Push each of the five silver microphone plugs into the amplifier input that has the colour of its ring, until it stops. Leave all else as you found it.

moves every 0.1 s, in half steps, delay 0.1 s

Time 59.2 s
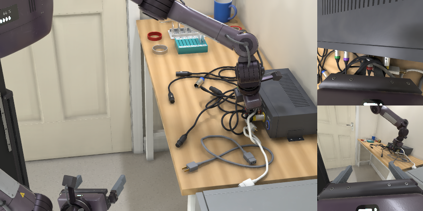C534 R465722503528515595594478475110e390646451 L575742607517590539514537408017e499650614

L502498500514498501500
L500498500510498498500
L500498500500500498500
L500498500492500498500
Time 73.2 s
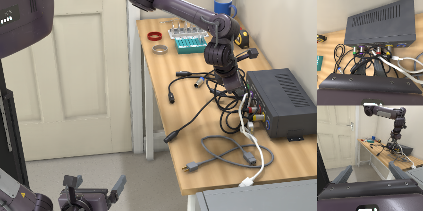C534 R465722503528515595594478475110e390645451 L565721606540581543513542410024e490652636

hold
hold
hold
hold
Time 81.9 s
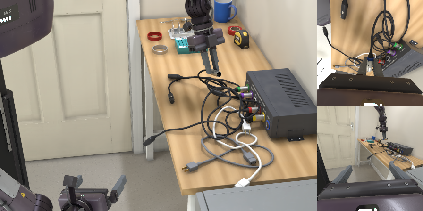C534 R465723503528515595594478475110e391646452 L545715622523592468584497553017e472608670

L519496439487454519500
L521498439487452519500
L521500439487452519500
L521504439487452519500
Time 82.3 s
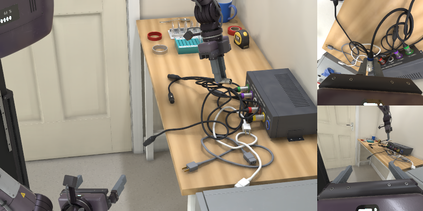C534 R465722503528515595594478475110e391646451 L551715609521592467559515579017e480612665

L525508439487452519500
L527516437489452519500
L529522437489452519500
L531526439489454519500e545522442
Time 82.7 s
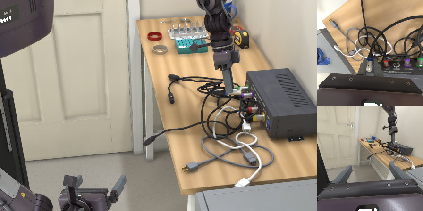C534 R465722503528515595594478475110e391646451 L557718595519592466523530593017e489616657

L531530445489458518500
L532536461491468512500
L531548481496482508500
L530550495498492504500
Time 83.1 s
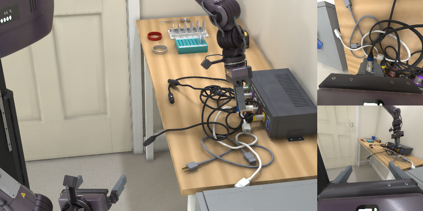C534 R465723503528515595594478475110e391645452 L564726584517592465490537592017e498622645

L530550501
L528546503
L522538503
L510520500
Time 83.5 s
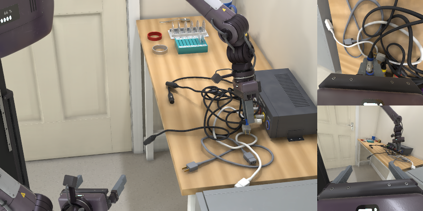C534 R465722503528515595594478475110e391645452 L571738584516592464486538592017e502630634

hold
L498496500
hold
hold
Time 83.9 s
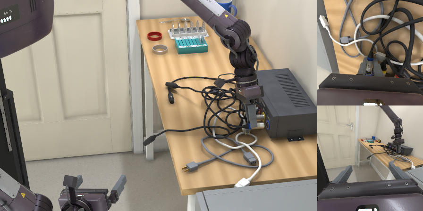C534 R465722503528515595594478475110e390645452 L573741584517592465486538592017e503632631

hold
hold
hold
hold
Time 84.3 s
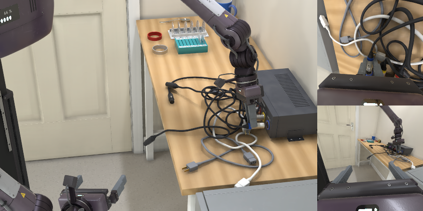C534 R465723503528515595594478475110e391645452 L573741584517592465486538592017e503632631

hold
hold
hold
L506498500498498498500
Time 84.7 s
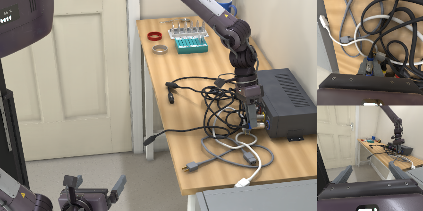C534 R465722503528515595594478475110e391645452 L573740584517592465486538592017e503632631

L514500501498496496500
L512500501
L510498500
L510496500
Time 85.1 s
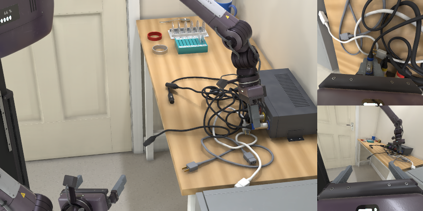C534 R465723503528515595594478475110e391645452 L576741584518592464486539591017e503633629

L508496500
hold
L510498502
hold
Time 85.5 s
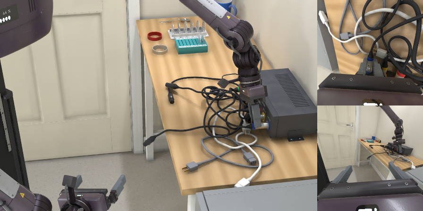C534 R465722503528515595594478475110e391645452 L576741584517592464486538591017e503633627

hold
L502498500
L496498500500496494500
hold
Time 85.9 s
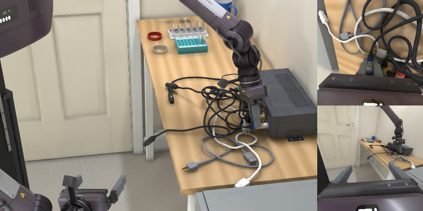C534 R465723503528515595594478475110e391646452 L576741584519592465486538591017e503633628

L498496500
L504496500
L510496500
hold
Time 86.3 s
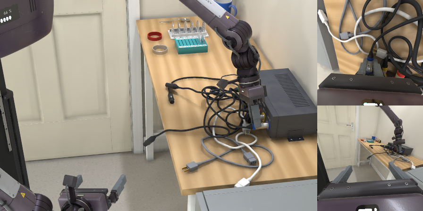C534 R465722503528515595594478475110e391645452 L576741584519591464486538591017e503633629

hold
hold
L502496500
L496494500
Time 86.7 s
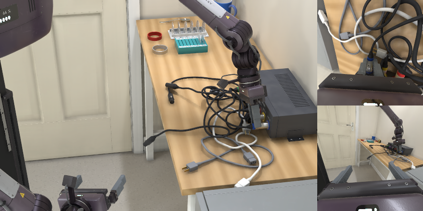C534 R465722503528515595594478475110e391645452 L576741584519592465486538591017e503633628

L494496500
L498496500
L500496500
L502494500
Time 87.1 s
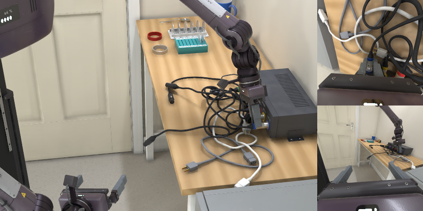C534 R465722503528515595594478475110e391645452 L577741584520591464486539591017e503633630

L504496500
L506496500
hold
hold
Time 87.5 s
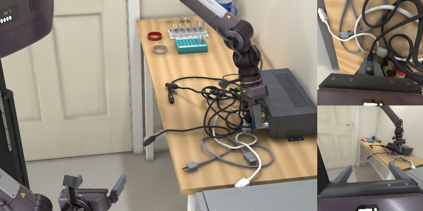C534 R465722503528515595594478475110e390645451 L577741584519591464486538591017e503633628

L512496503
L522496505500500498500
L526498505
L528498505
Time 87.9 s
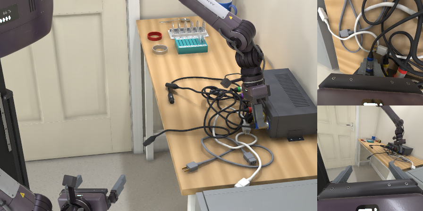C534 R465722503528515595594478475110e391645452 L579741584518592464486538591017e504634625

hold
hold
L508498502
L498498502
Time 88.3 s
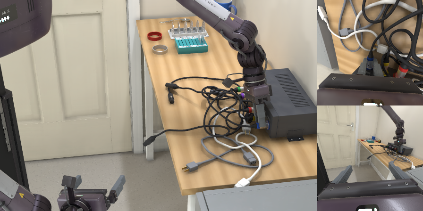C534 R464722503528515595594478475110e391646452 L580741585518592464486538591017e504635622

L496496500498498496500
R496498502 L496496500
hold
hold
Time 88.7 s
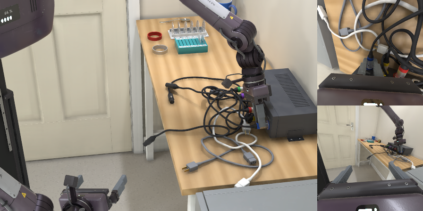C534 R465723503528515595594478475110e391645452 L580741585519591464486539591017e504634626

L498496500500498498510
L498496500500498498508
hold
hold
hold
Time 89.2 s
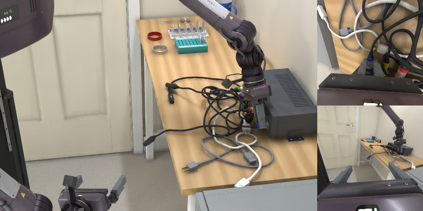C534 R465723503528515595594478475110e390645451 L580741584519591464486539591025e504634626

L496498502500500500500
R498498500
hold
hold
L488474509e501476520
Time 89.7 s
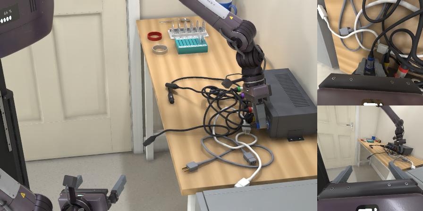C534 R465723503528515595594478475110e390645451 L580741585519591464486539591025e504634626

L479446517
L467418512
L456402502500500498540
L446398495502498490540
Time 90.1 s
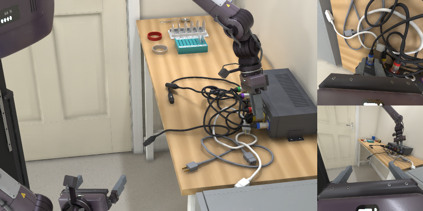C534 R465722503528515595594478475110e390645451 L576730587520591464486539591025e502626637

L438402491505496482540
L434408489507496476540
L436416491507496472540
L448434494505496478540
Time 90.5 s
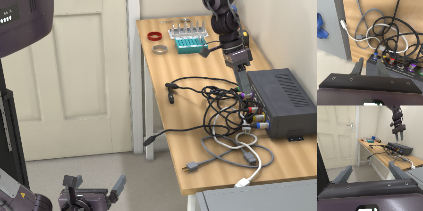C534 R465722503528515595594478475110e390645452 L564709586532589468488537592047e491616655

L464456494503496486540
L482478495502498492534
hold
hold
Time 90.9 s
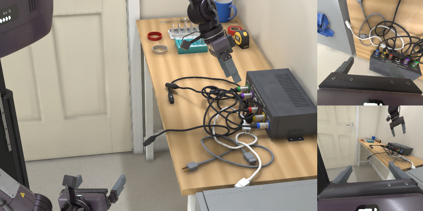C534 R465722503528515595594478475110e391646452 L556698585544585472490536593104e484612662

hold
L491512480504510494460
L484530459511520488460
L481552437517528483460
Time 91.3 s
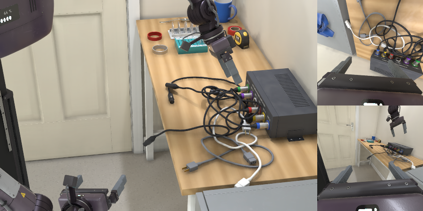C534 R465722503528515595594478475110e391645452 L555700583545585472494535594109e485613661

L478566423519534479500
L476576421521534479500e553534432
L478582425521534479460
L481584429519530479460
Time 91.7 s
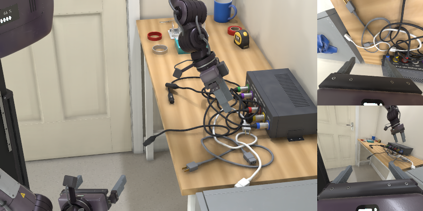C534 R465723503528515595594478475110e391645452 L551714567550582472521520596081e495619650

L477586441519526483461
L482566455515520487500
L489542469508514490500
L493520486
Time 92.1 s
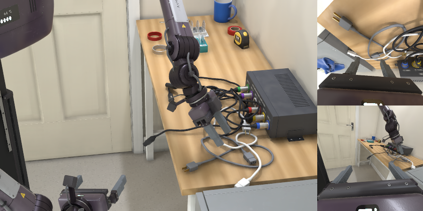C534 R465723503528515595594478475110e390645451 L548732554555579473541503591054e502629635

hold
L498500502500500500500
hold
hold
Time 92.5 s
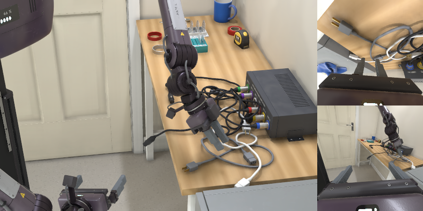C534 R465722503528515595594478475110e390645451 L547735552555579472544500590030e502631633

L496498500
hold
hold
hold
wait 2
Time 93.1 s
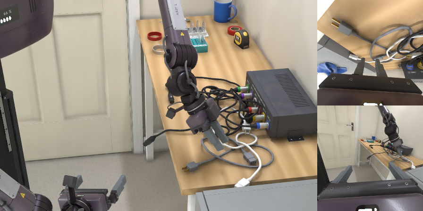C534 R465722503528515595594478475110e390645451 L547735552555579472544501590030e502631633

L502498500
hold
hold
hold
L510516494500500500494
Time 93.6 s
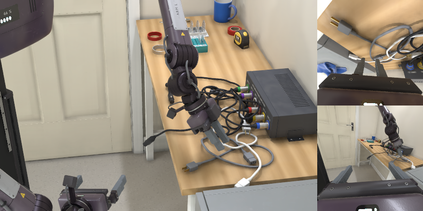C534 R465722503528515595594478475110e390645451 L548735552555579472544501590030e502631633

L523534489e510518460
L525540487
L521538489500498498500
L508536496
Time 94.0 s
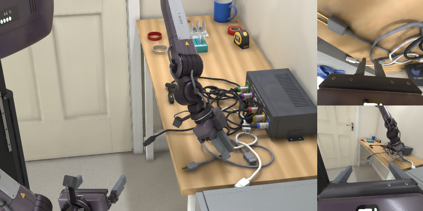C534 R465723503528515595594478475110e390646451 L552742549555579473544500590024e504634627

L500528500
L498516502
hold
hold
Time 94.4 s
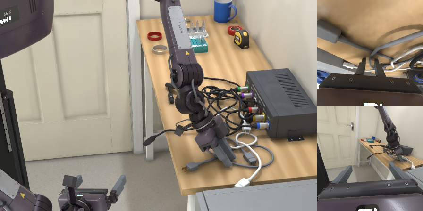C534 R465722503528515595594478475110e390645451 L553748549556578473543500590024e503638623

L498498500500500500482
hold
hold
hold
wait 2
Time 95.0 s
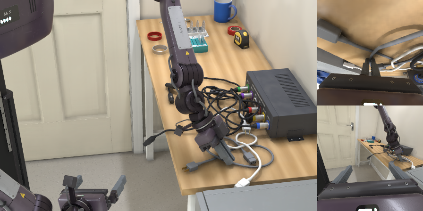C534 R465722503528515595594478475110e390645451 L553748549556578473543500590006e503638623

L500498500
L512496501500500500497
L526494499
L536496500
L538498500500500500507
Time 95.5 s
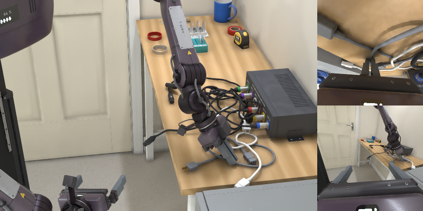C534 R465722503528515595594478475110e390645451 L556748549556578473543500590005e503638622

L534498502
L526498501
L514498501
hold
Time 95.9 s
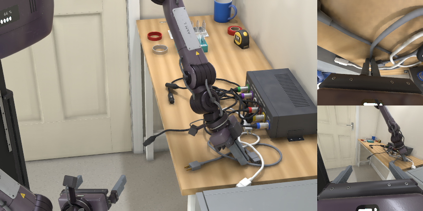C534 R465723503528515595594478475110e390645451 L564748549556579473543500590006e504639619

hold
hold
hold
L498498502500500500518
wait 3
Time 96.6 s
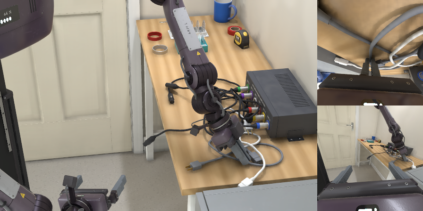C534 R465722503528515595594478475110e390645451 L565748549556579473543500590006e504639619

hold
hold
L496494502e502494492
L486474505
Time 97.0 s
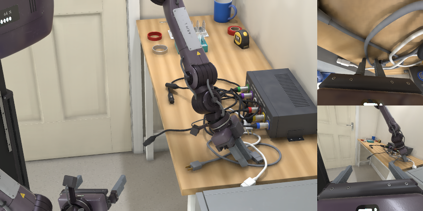C534 R465722503528515595594478475110e390645451 L565748549556579473543500590024e504639619

L476448509
L469422515
L463404518500500500540
L459396520500500500540e491448562
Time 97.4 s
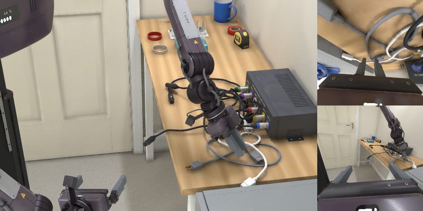C534 R465723503528515595594478475110e391645452 L560738551556579473543500590024e504633627

L455396520500500500540e487450555
L453398520502500500540
L455406520502500500540
L465426516500500500540
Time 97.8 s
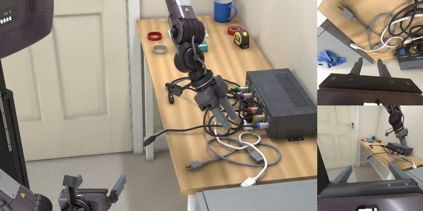C534 R465722503528515595594478475110e390646451 L551715556556579473543500590051e500622642

L475450511500500500540
L488474505500500500540
L496492500500500500535
hold
